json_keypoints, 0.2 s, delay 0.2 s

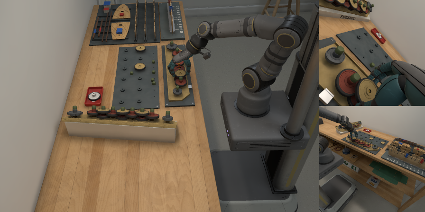R 364 -78 874, 0 0 -100, 100 2 0, 45, tips 13 10 105, 20 67 105, 5 68 105. Base. Camera 427 983 1673, 2 -73 -68, -100 0 -4
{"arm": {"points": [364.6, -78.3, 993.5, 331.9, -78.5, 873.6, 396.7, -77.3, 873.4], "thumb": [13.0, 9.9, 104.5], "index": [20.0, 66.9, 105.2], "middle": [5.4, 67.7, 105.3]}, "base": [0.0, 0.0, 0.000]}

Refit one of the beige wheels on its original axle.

{"arm": {"points": [364.7, -78.4, 984.7, 329.1, -78.7, 864.8, 399.7, -77.3, 864.6], "thumb": [13.0, 6.4, 104.6], "index": [20.3, 70.4, 105.3], "middle": [5.4, 71.1, 105.5]}, "base": [0.1, 0.1, 0.000]}
